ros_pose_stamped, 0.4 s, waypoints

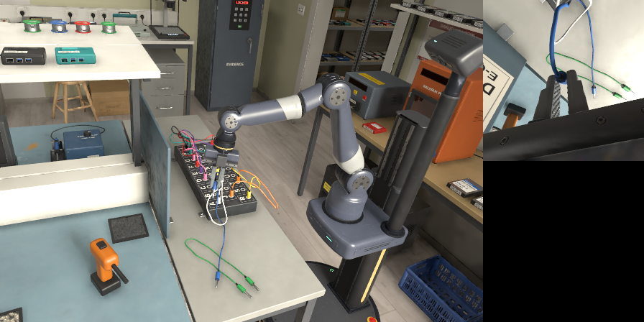R 581 -84 205, 17 12 -98, -92 37 -12, 12. Base. Camera 997 852 924, -40 -75 -52, -91 41 12
pose: {position: {x: 0.5811, y: -0.0838, z: 0.2054}, orientation: {x: -0.560, y: 0.821, z: 0.001, w: 0.107}}
gripper: {position: 0.0120}
base: {forward: 0.0000, left: 0.0000, turn_left: 0.000}

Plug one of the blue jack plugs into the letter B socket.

pose: {position: {x: 0.5609, y: -0.1319, z: 0.2000}, orientation: {x: -0.530, y: 0.845, z: -0.070, w: -0.020}}
gripper: {position: 0.0003}
base: {forward: 0.0002, left: 0.0005, turn_left: 0.000}
